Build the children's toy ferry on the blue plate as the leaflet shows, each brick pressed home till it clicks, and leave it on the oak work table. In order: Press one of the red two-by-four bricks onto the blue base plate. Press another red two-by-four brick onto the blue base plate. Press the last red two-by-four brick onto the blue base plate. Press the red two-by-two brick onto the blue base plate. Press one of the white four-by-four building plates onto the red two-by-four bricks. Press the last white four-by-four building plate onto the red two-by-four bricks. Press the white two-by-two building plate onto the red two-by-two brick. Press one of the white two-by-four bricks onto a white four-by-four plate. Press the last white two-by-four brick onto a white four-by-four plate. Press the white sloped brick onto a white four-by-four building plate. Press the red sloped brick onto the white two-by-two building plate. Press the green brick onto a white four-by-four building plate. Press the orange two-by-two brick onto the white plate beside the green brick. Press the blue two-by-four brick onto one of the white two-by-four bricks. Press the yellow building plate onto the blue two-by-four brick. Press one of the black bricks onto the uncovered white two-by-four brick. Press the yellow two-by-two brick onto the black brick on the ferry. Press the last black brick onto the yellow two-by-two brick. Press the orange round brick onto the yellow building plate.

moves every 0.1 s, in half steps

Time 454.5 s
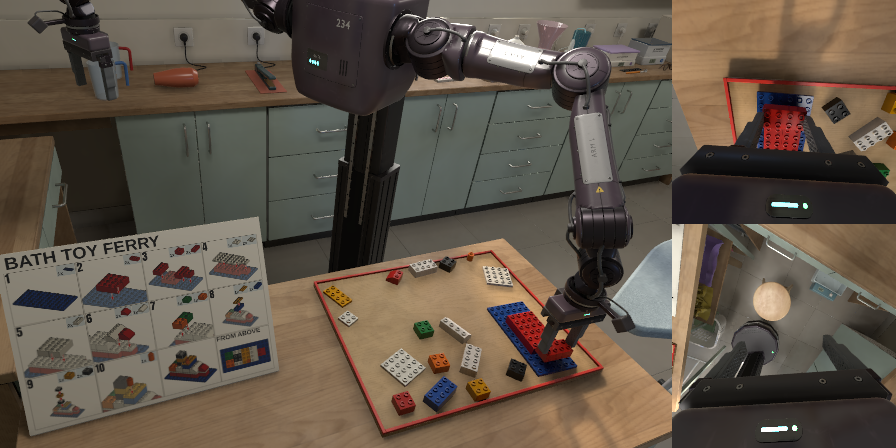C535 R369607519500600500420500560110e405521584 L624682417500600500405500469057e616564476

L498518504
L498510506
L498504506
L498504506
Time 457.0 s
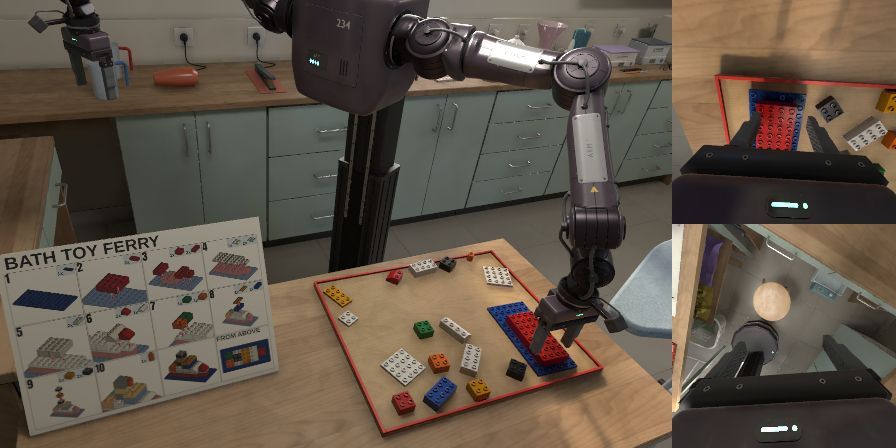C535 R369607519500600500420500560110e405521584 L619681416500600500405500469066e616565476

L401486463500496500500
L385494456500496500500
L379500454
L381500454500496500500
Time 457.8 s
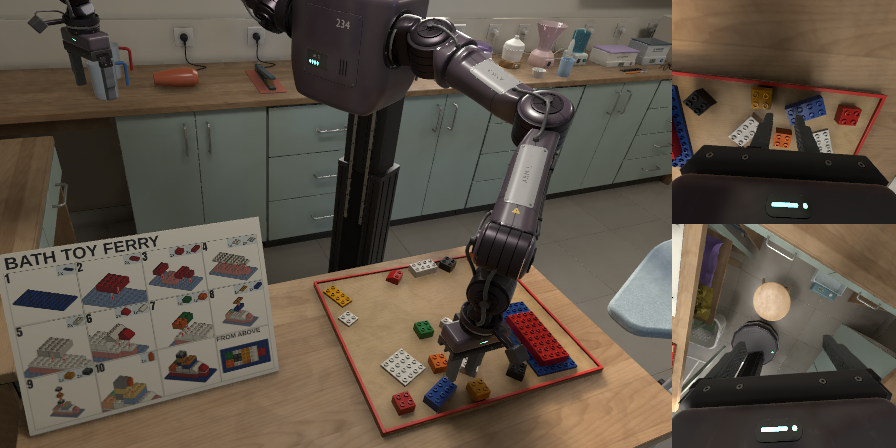C535 R369607519500600500420500560110e405521585 L567681395500600500407500463031e597580458

L385508458e403534452
L395508461500498498500e393528457
L420506471500496498500
L445504482498498500500
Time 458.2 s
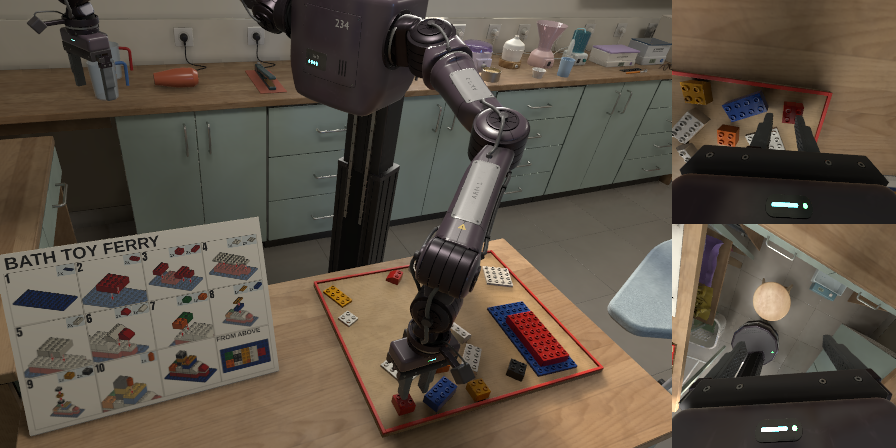C535 R369607519500600500420500560110e405521585 L546684387500600501408501461031e577585449

L475502492
L494500500
L502498504
hold
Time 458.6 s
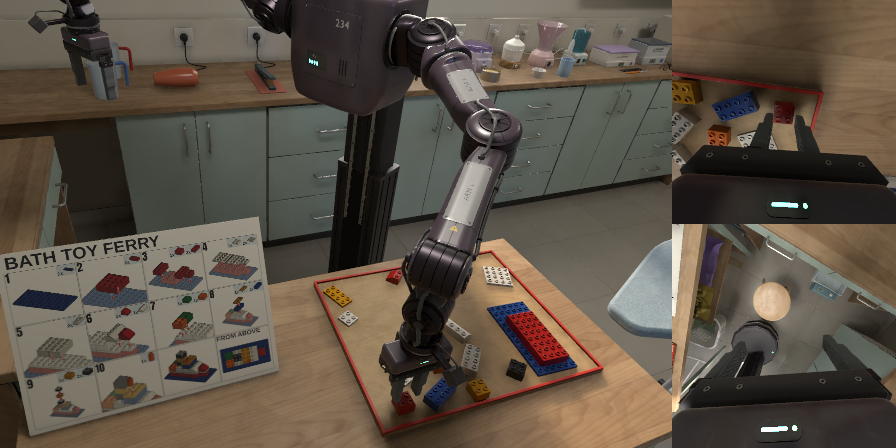C535 R369607519500600500420500560110e405521585 L544684386500600500408500461031e573586448

hold
hold
L500506502500502500500
L502514502500504500500
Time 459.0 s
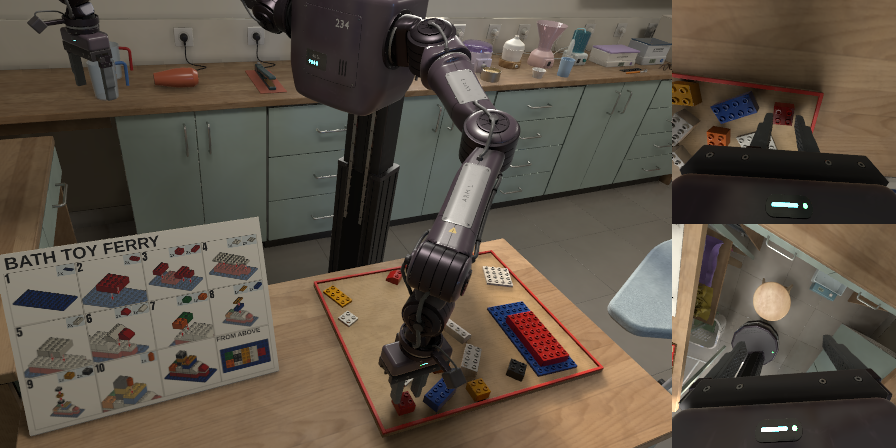C535 R369607519500600500420500560110e405521585 L544685385500600500407500462031e572586448

L502516502
L500512502
hold
hold
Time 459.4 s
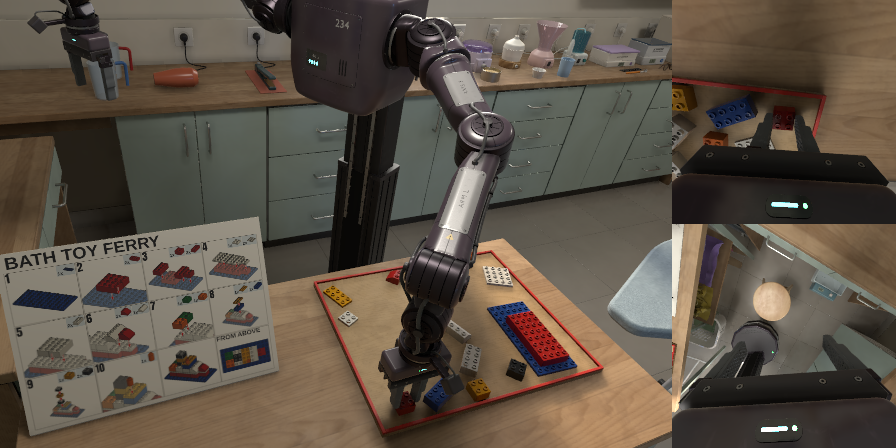C535 R369607519500600500420500560110e405521585 L544688385500600500407500463031e570588448

L500498504500500500488
hold
hold
hold
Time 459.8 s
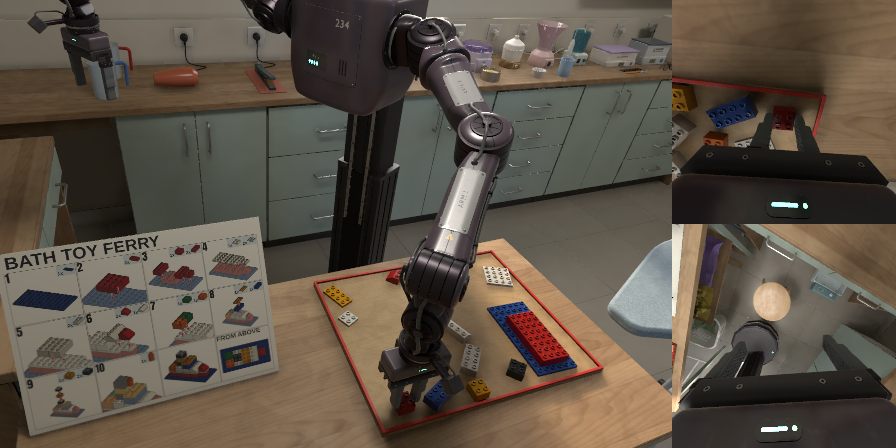C535 R369607519500600500420500560110e405521585 L544688385500600500407500463027e570588448

hold
hold
hold
L500498504498500500493
L500498504498500500504
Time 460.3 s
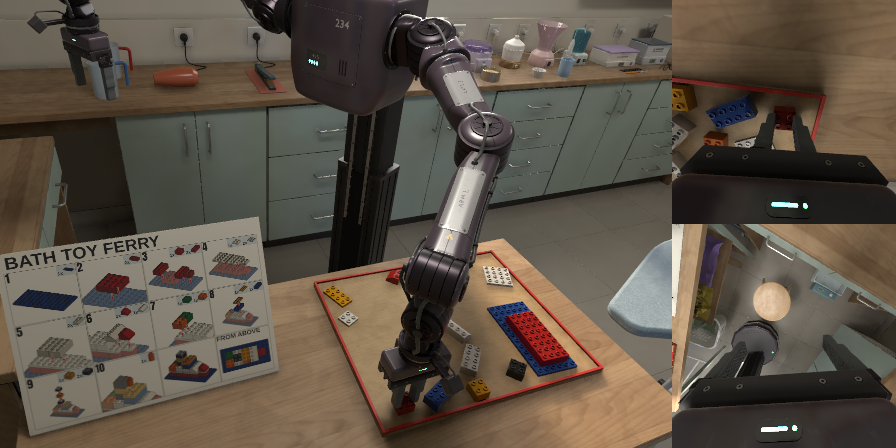C535 R369607519500600500420500560110e405521585 L544688385500600500407500463025e571588448

hold
hold
hold
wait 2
L500486504
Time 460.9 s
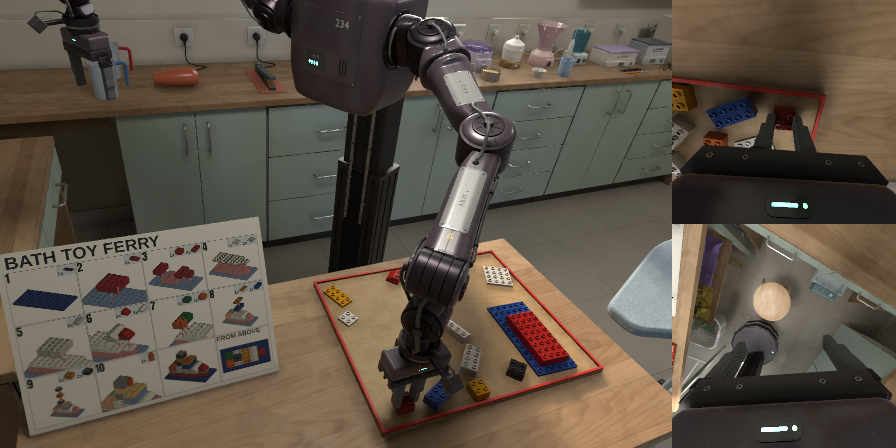C535 R369607519500600500420500560110e405521585 L544688385500600500407500463025e571588448

L505472508
L526464524
L549462547
L571468567502502500500
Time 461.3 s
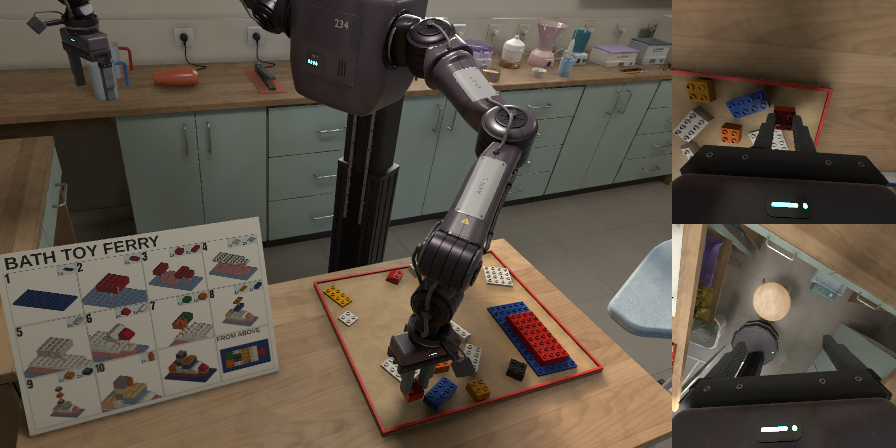C535 R369607519500600500420500560110e405521585 L550681390500600499407500463025e583584451

L586476580502504502500
L590480586
L590484586500502500500
L590490586502502500500
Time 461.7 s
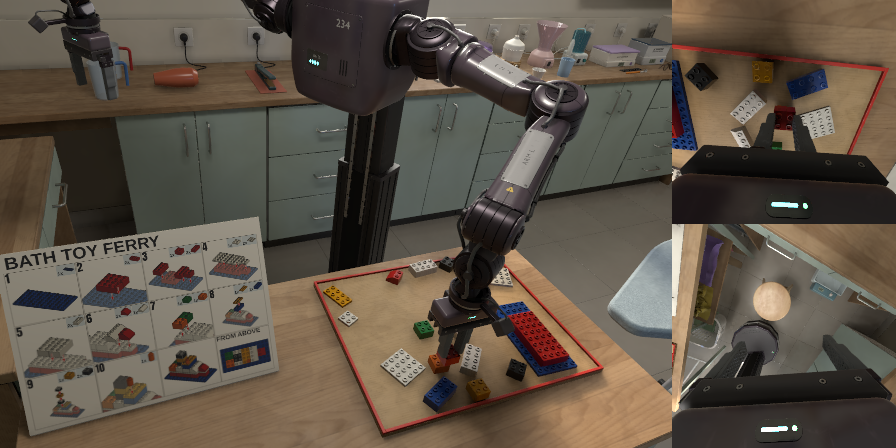C535 R369607519500600500420500560110e405521585 L569676408500600499406500465025e606574464

L590492586502504500500
L592494586
L592494586500502500500
L592498586500502502500e537450568
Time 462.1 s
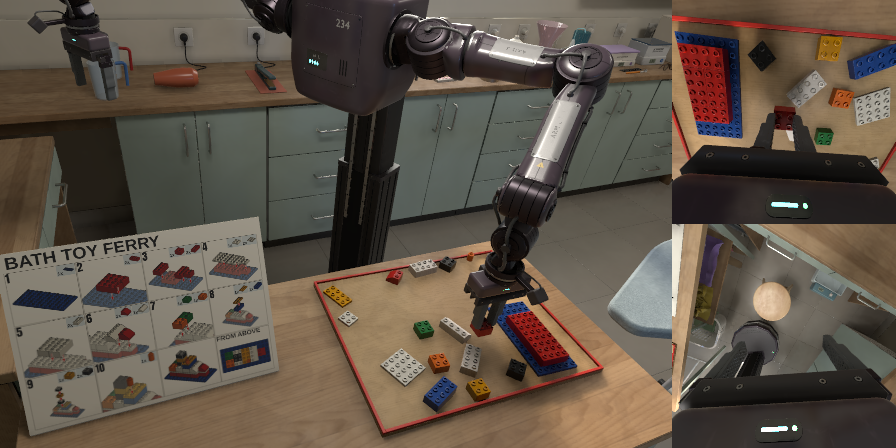C535 R369607519500600500420500560110e405521584 L589675426501600500406500467025e618561479

L590502584500502502500e531454568
L584504581500502500500e520460557
L579508575
L560510556500502500500
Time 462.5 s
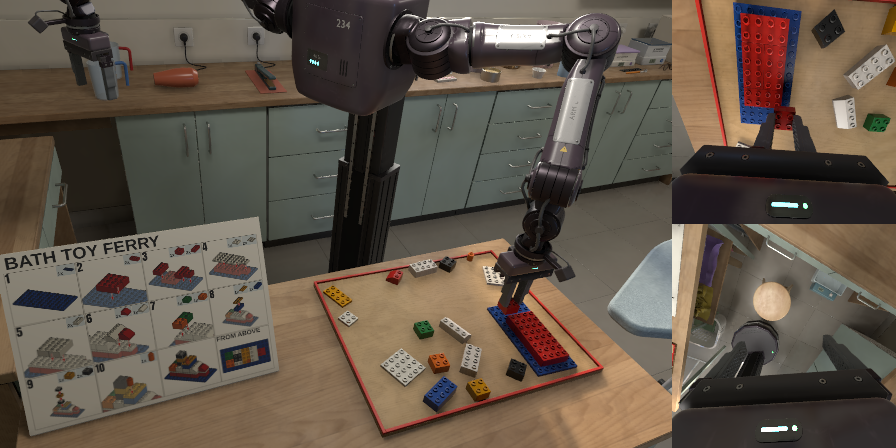C535 R369607519500600500420500560110e405521584 L608677444500600500405500468025e623552492

L541510539
L519508521500502500500
L507504508
L500502504
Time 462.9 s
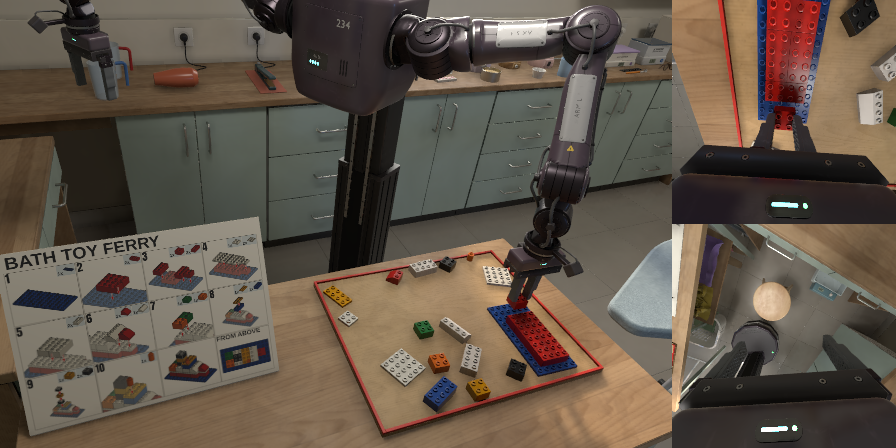C535 R369607519500600500420500560110e405521584 L614679449500600500405500470025e623550494

hold
hold
hold
L500510502
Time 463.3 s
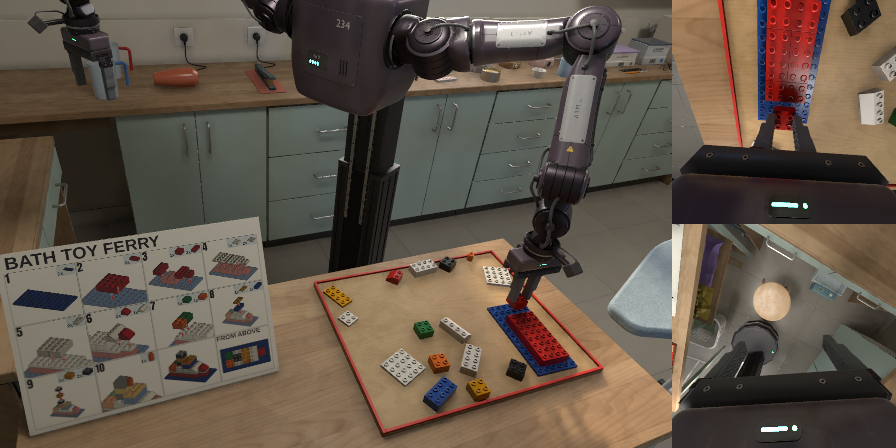C535 R369607519500600500420500560110e405521584 L614679449500600500405500469025e623550494

L500522502
L500524500
L502518502
L500510500
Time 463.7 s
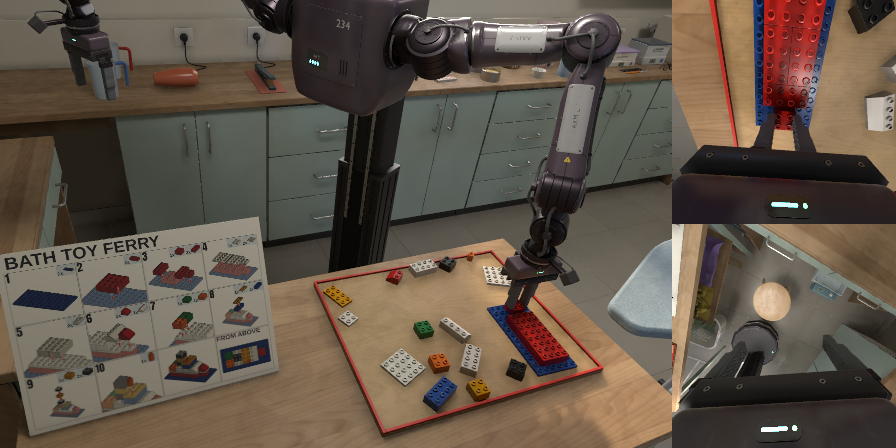C535 R369607519500600500420500560110e405521584 L614684448500600500405500470025e623552491

L502504498
L502504500
L500506502
L500510502
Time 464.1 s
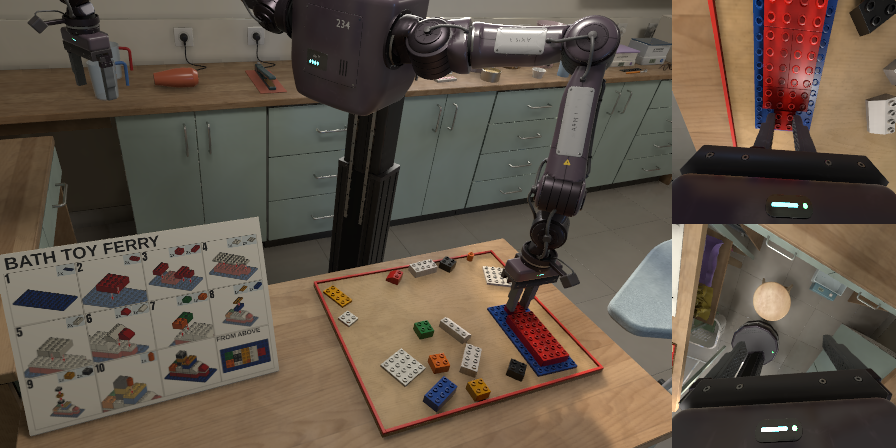C535 R369607519500600500420500560110e405521584 L614685448500600500405500469025e622553490

L500516502
L500518502
L500518502
L500520502
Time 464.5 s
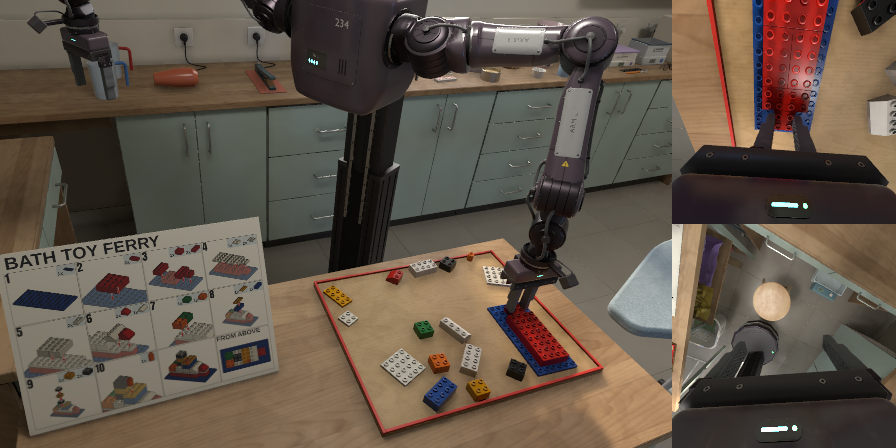C535 R369608519500600500420500560110e405521584 L614686448500600500405500469025e622554489

hold
hold
L500508502500500500515
L500500502500500500509
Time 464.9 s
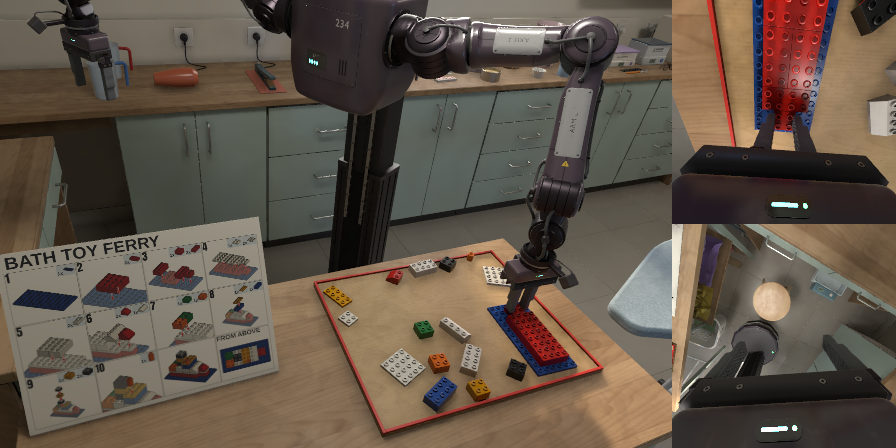C535 R369608519500600500420500560110e405521584 L614686448500600500405500469025e622554489

L500498502
hold
hold
hold
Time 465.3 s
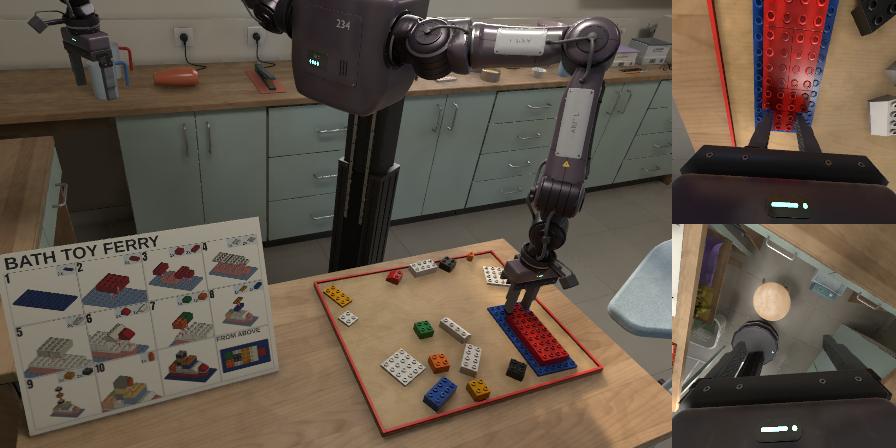C535 R369607519500600500420500560110e405521584 L614686448500600500405500469034e622554489

hold
hold
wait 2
L498484502
L499472508500502500529e505490518
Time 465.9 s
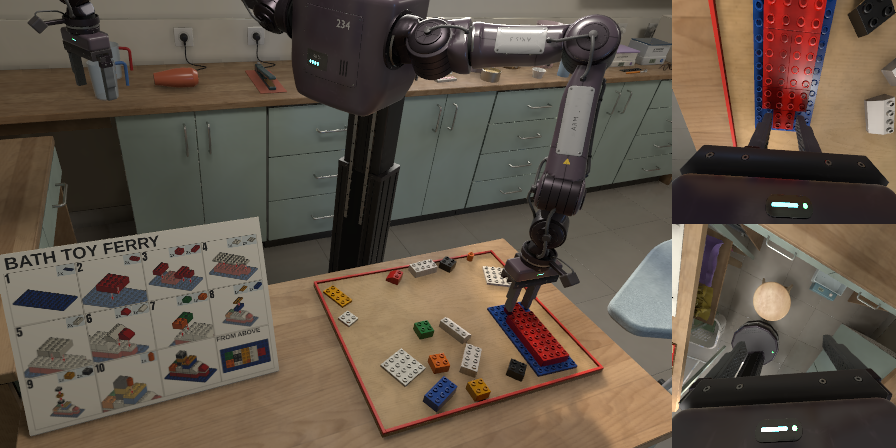C535 R369607519500600500420500560110e405521584 L614684448500600500405500470034e622553490

L500472532500510500500e508480532
L500478558500518500500
L500488584500526500500
L501500600500532500500
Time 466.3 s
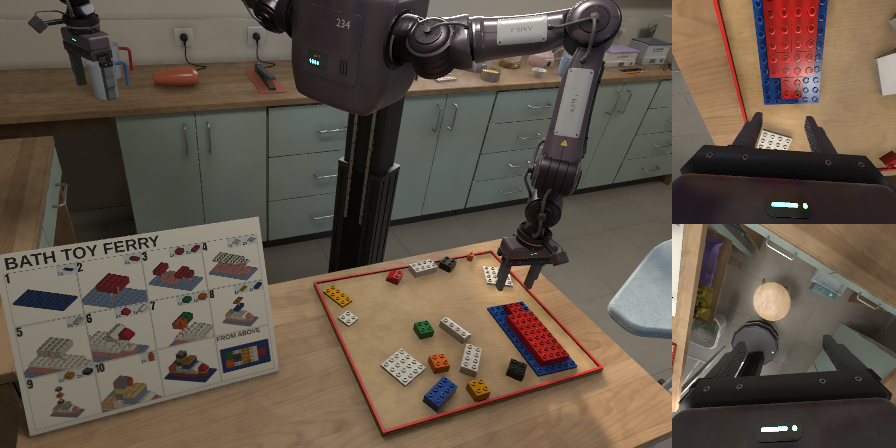C535 R369607519500600500420500560110e405521584 L614680459500600500402500482061e624547498

L501510602500534500500
L500514592500530502500e499484518
L501512570500522502500
L499510548500516500500
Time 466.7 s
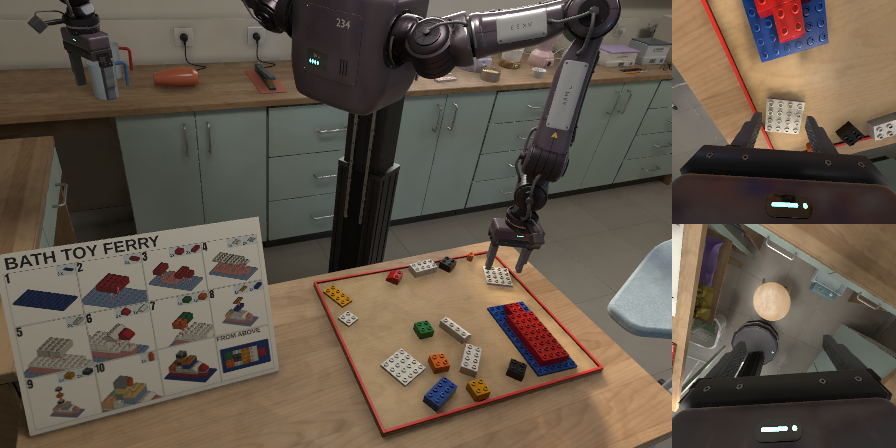C535 R369607519500600500420500560110e405521584 L614683480500600500400500506063e623542502

L500506526
L501502510500502500500
hold
hold
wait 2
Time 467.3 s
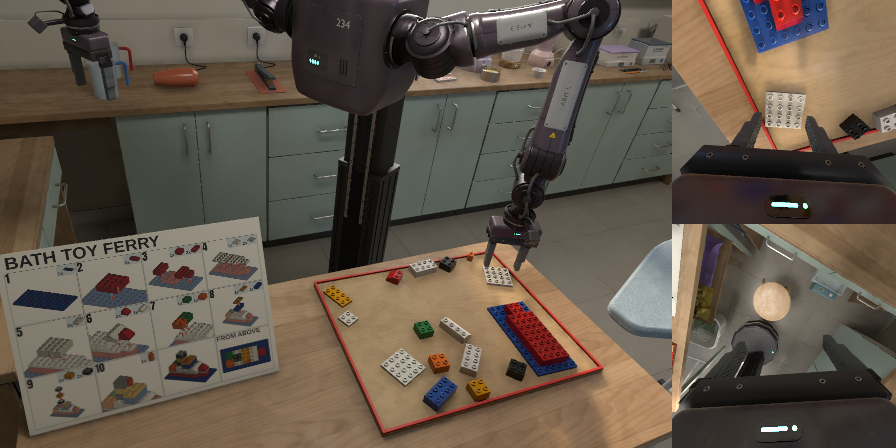C535 R369607519500600500420500560110e405521584 L614684481500600500400500508063e623542502

L500500500
hold
hold
L502500502
hold
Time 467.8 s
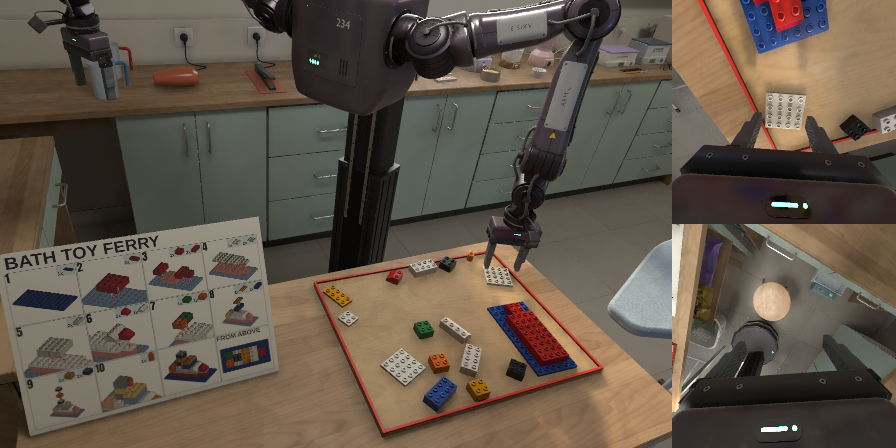C535 R369607519500600500420500560110e405521584 L614684481500600500400500508063e623542501

hold
L498516504
L498532504500498500500
L500530504
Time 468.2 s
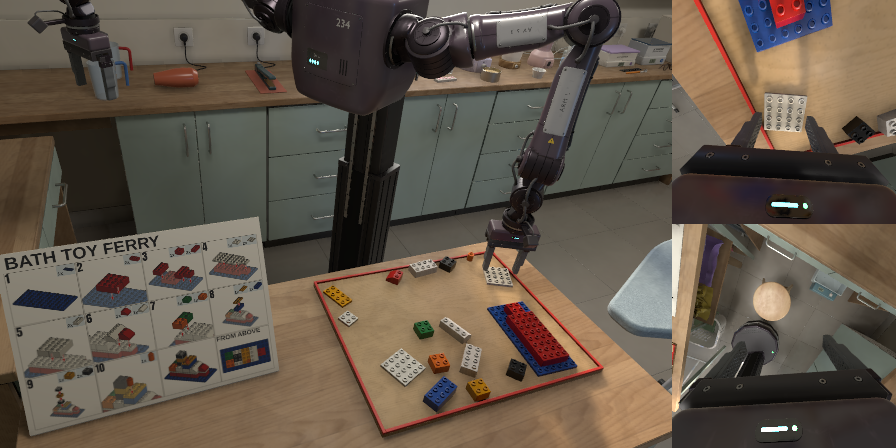C535 R369607519500600500420500560110e405521584 L614688482500600500400500507063e623545499

L500522502
hold
L500502502
L500500504500500500488
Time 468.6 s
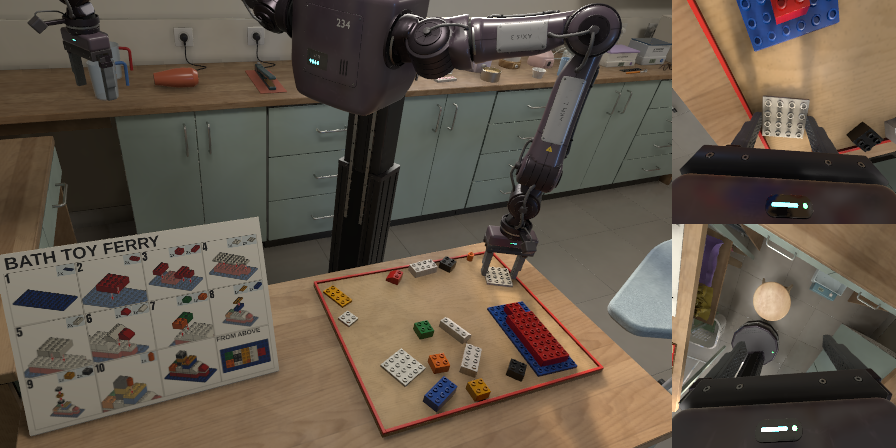C535 R369607519500600500420500560110e405521584 L614691481500600500400500507063e623547496

hold
hold
hold
hold
